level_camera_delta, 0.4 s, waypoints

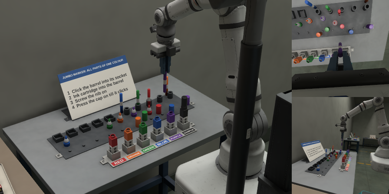R 70 800 1619, 0 100 1, 81 -1 59, 12. Base. Camera 1036, 0 49 87, 100 1 0

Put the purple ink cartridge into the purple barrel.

R518508415499500500498
